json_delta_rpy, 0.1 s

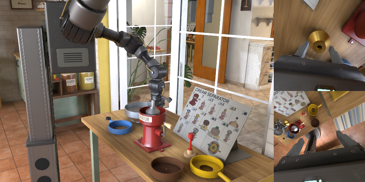R 485 -344 664, 0 0 -100, 0 -100 0, 110. L 516 204 72, 0 0 -100, -83 -55 0, 68. Base. Camera 28 -1229 678, 24 93 -28, 97 -25 0

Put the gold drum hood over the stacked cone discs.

{"left": {"position": {"x": 0.1, "y": 0.0, "z": 0.3}, "grip": 0.26}}
